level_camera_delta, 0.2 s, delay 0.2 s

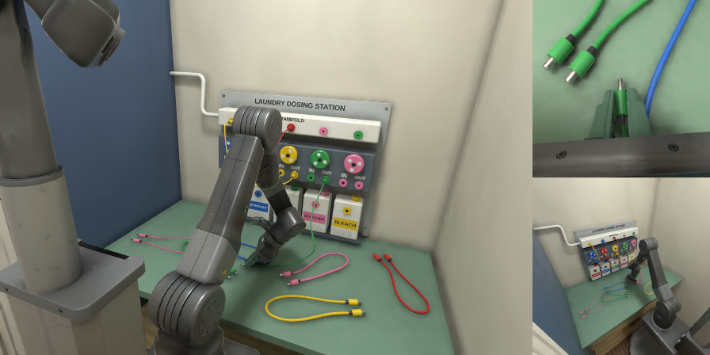R -37 646 878, -63 78 7, 11 0 99, 11. Base. Camera 663, 1 35 94, 100 -4 0

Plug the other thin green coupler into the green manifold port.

R505461498501505500489 B500500500
